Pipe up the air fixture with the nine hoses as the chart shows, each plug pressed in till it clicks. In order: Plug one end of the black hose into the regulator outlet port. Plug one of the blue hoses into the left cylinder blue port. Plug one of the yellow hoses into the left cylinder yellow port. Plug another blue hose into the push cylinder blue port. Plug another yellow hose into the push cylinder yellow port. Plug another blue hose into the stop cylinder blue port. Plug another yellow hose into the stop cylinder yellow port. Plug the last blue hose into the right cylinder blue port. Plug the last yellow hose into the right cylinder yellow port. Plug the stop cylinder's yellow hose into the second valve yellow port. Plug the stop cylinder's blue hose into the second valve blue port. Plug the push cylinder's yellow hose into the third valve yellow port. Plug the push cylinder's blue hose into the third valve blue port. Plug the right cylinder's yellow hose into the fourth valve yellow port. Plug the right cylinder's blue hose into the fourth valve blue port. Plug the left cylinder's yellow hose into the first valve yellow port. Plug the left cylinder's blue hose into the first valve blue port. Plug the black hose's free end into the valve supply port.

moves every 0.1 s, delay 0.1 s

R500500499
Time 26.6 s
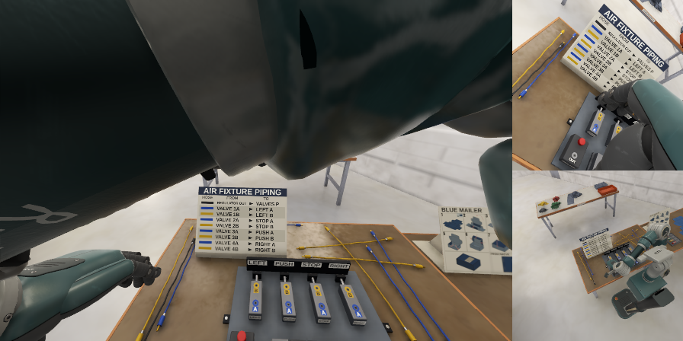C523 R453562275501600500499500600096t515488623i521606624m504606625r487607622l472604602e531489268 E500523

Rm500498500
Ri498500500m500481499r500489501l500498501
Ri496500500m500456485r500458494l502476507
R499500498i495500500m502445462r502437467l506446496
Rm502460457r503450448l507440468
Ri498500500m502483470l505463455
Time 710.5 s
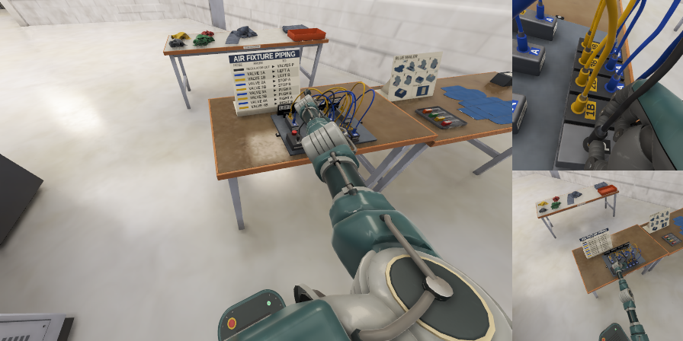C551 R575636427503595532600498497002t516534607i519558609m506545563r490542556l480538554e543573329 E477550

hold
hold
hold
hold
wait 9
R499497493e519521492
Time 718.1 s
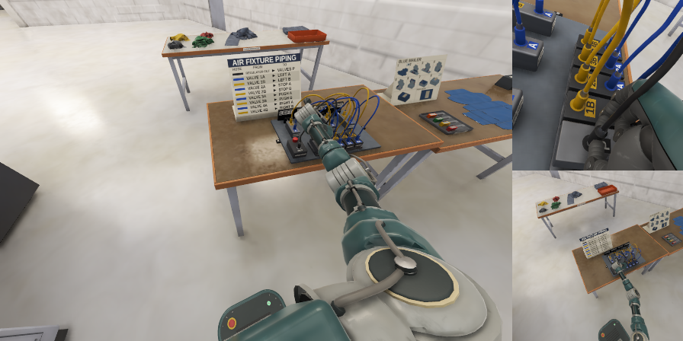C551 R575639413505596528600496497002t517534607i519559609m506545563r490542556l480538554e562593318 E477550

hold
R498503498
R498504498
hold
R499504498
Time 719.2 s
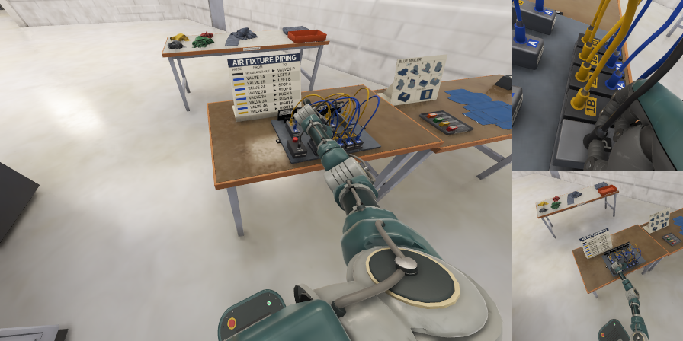C551 R575639413506596527600495497002t517534607i519559609m506545563r490542556l480538554e561593318 E477550

R499504498513499499500
R499503499513499499500
R499503499513499500500
R499503500513499500500
R499503500513499499500
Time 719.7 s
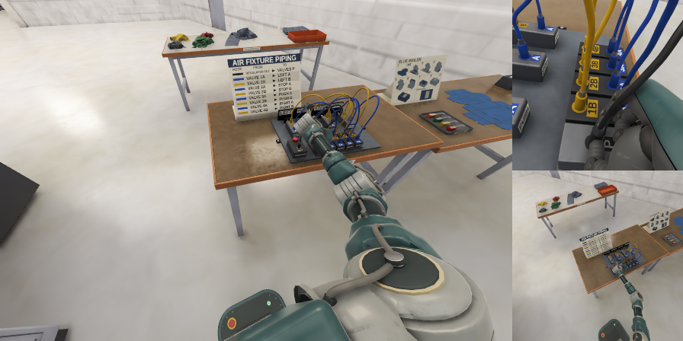C551 R574640414506587548600495497002t516534606i518559609m506545563r490542556l480538554e568599311 E477550

R499503500513499499500
R499503500513499500500
R499502500512500500500
R499502501503500500500
R499501501495500500500
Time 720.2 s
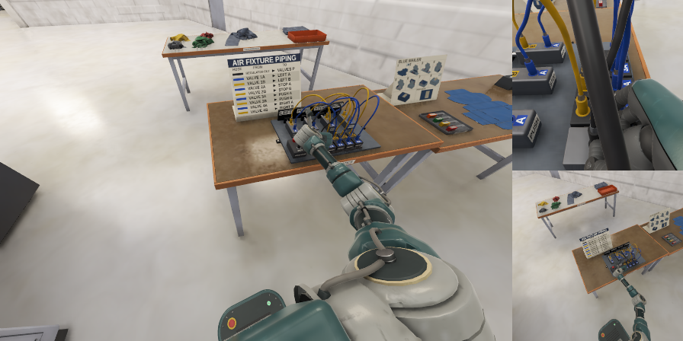C551 R574640414506575566600495497002t516534606i518559609m506545563r490542556l480538554e573604305 E477550

R499501500494500500500
hold
R499502500
hold
hold
R499505499501500501500
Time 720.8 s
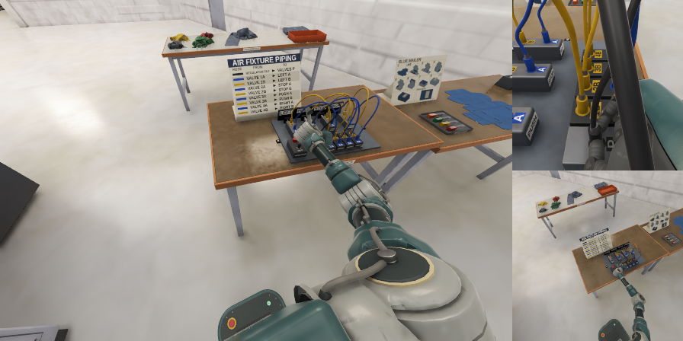C551 R574640414506579561600495497002t516534606i518559609m506545563r490542556l480538554e572603306 E477550

R499508499502500501500
R499511499502500501500
R499513499
R498515500
R498516500
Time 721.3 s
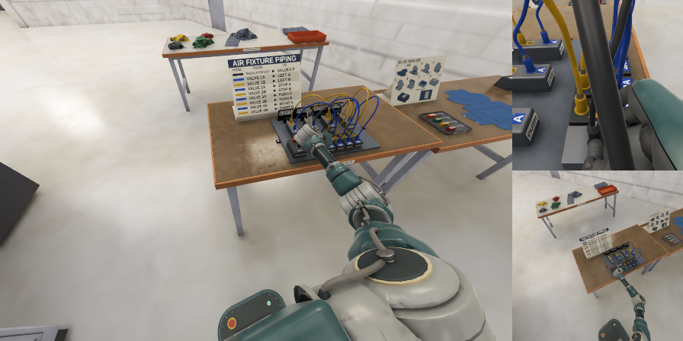C551 R575641415505577564600496497002t518534606i519559608m506545563r490542556l480538554e572604306 E477550

R498516501
R498515501
R498517501
R498518501
R498519501l499500502
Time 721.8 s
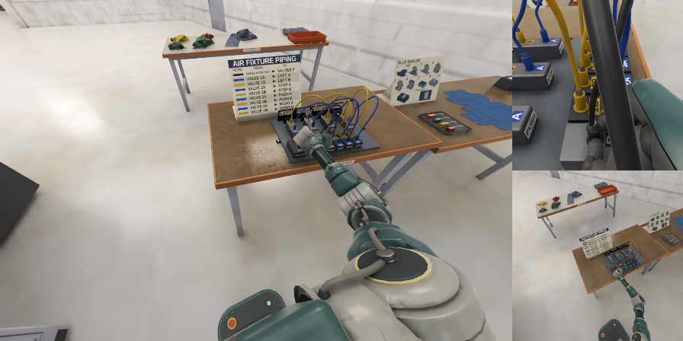C550 R575642415506576564600496496002t518534606i519559608m506545563r490542556l480538554e572605307 E477550

Rl499500501
Rl500500501
hold
R498516501t501519489i504480487
R498509500t500507497i501492496l500500501
R498502499t500499500i500500501l499500500
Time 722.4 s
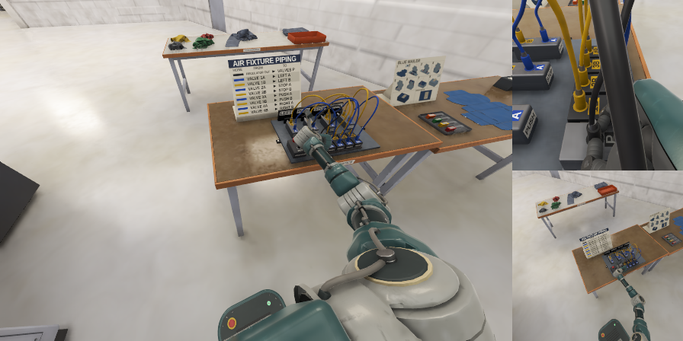C550 R575642415506577564600495496002t519534605i518559608m506545563r489543556l478538554e572605307 E477550

R498500499t500498500i500501500
Rt500497501i500502500
R498499498t500497500i500503499
R499498497t500494501i500507499m500500502r500499502l501500501
R500496491t499494500i499509499m500499506l501500502
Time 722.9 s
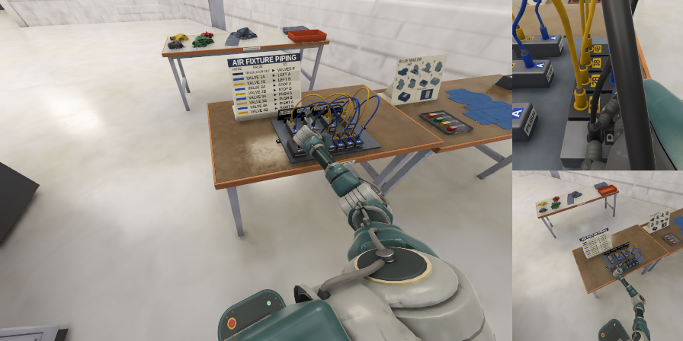C551 R574642413505578563600496497007t519531605i518562608m506545563r489543556l477538554e572605304 E477550

R500492484i499508500m500498507r501498507l502501503
R501482473500498500500t499498500i499503500m500499507r500499504l501500502
R503473463500496501500i500499500m500500505l501500502
R509470458500493501500i500498500m500501504r500500502l501500501e546485469
R512471458500491502500l501501501e549477467
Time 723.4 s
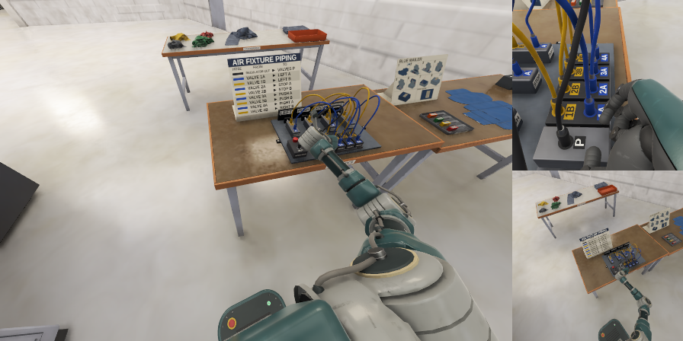C551 R575634400502578563600497501015t518526606i517569607m506543572r490541562l478538558e582605296 E477550

R513472460500490502500r500500502e548470465
R512473462500489502500r500500502l500501501e542471463
R511472462500490502500r500500502e532480460
R511470461500491502500r500500502e523488458
R510466462500494501500
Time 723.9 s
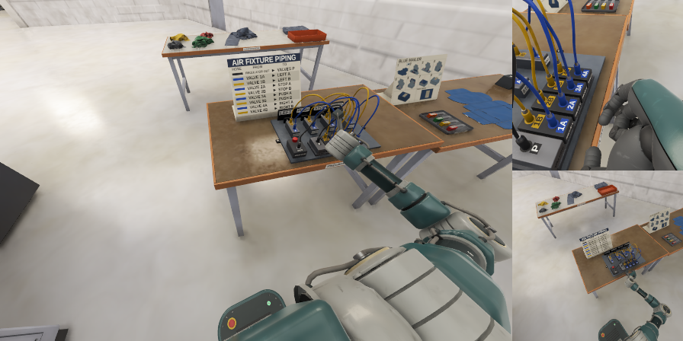C551 R582619379488577562598501518015t518526606i517568607m506544574r490540565l479539559e605592277 E477550

R509464463500497500500
R509464464
R508464464499500500500e502506474
R501463467498497498500e503501482
R493463471498493495500e502497491
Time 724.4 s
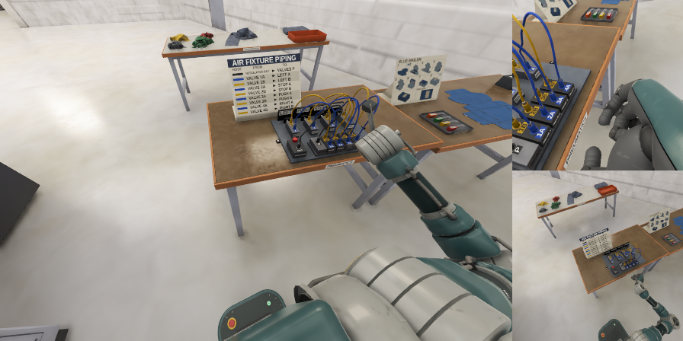C551 R587600360485578561597501523015t518526606i517568607m506544574r490541566l479539559e610592260 E477550

R483470482497490493500e504491502
R475480494495488491500e506483513
R471485504495486490500e507477520
R470487508495486490500
R470488508495486490500
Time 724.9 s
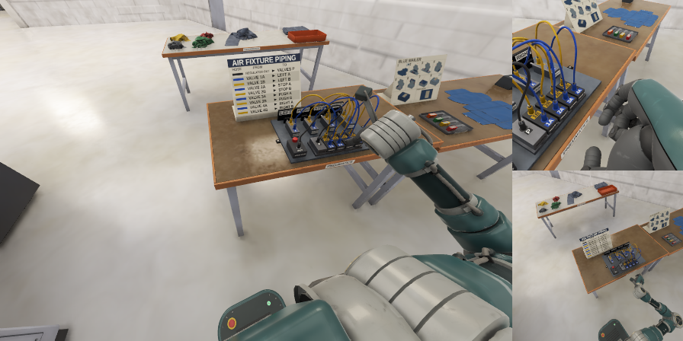C551 R576588355485584552589489544015t518526606i517568607m506544574r490541566l479539559e613585263 E477550

R470487506495486490500
R469487505496486490500
R468487504496485490500
R468487502495485490500
R468487500495486490500
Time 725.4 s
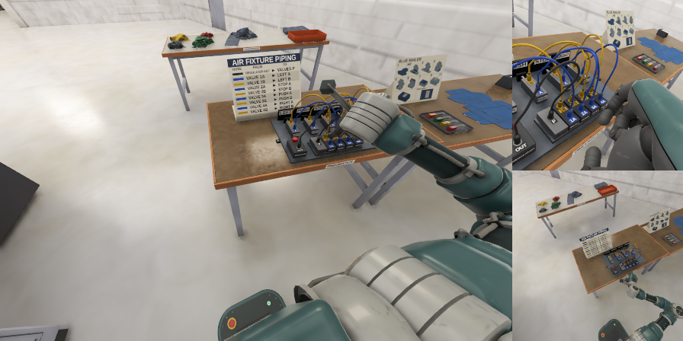C551 R560582357490591541571478567015t518526606i517568607m506544574r490541566l479539559e614568276 E477550

R468488499496486490500
R467488498496486490500
R468488497495486491500
R468489498495486491500
R469489499495486490500
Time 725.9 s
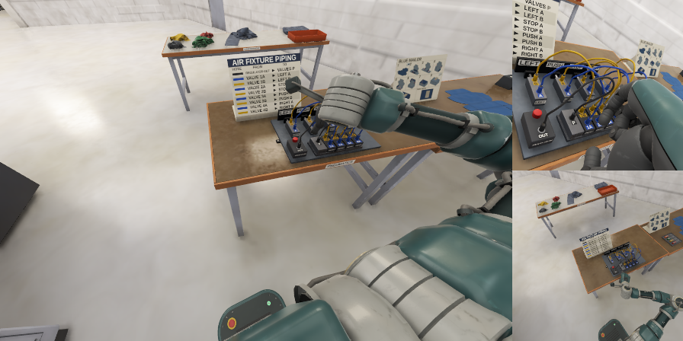C551 R544576357498595531547474584015t518526606i517568607m506544574r490541566l479539559e610546288 E477550

R469488501495486490500e483467516
R468487502496485490500e482472515
R469488502496486491500
R479491500497491494500
R491496499499496498500
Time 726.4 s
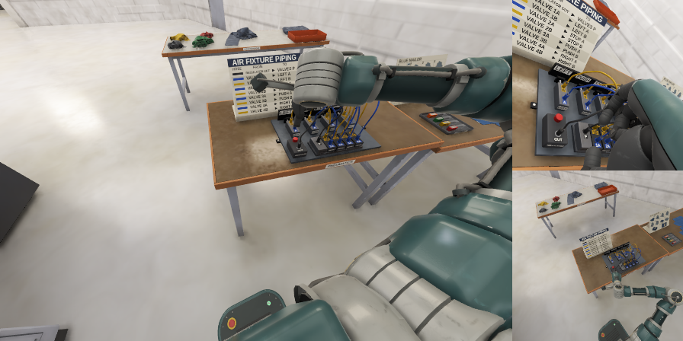C551 R528570358509597524519475595015t518526606i517568607m506544574r490541566l479539559e600526297 E477550

R499499498
hold
hold
hold
hold
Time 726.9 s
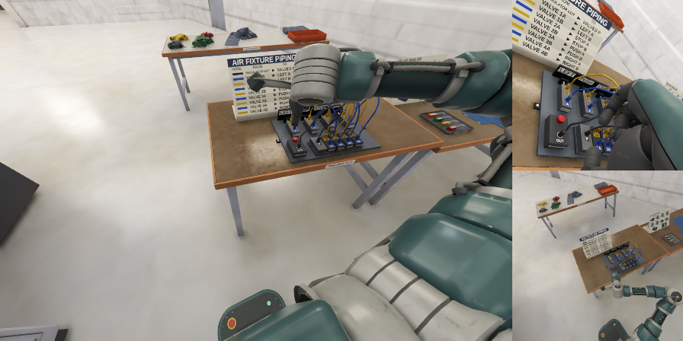C551 R527570358509597523517475595015t518526606i517568607m506544574r490541566l479539559e598525298 E477550

R498500499
hold
hold
hold
hold
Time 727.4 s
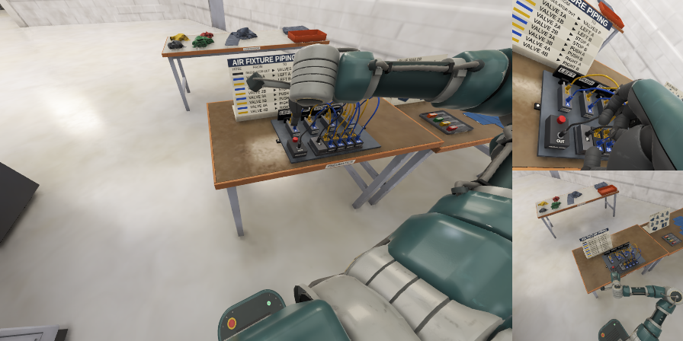C551 R527570358509597523517475595015t518526606i517568607m506544574r490541566l479539559e598524298 E477550

hold
hold
hold
hold
hold
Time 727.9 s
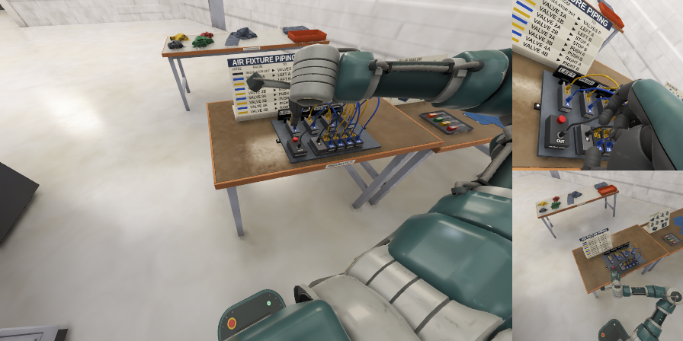C551 R527570358509597523517475595015t518526606i517568607m506544574r490541566l479539559e598524298 E477550

done
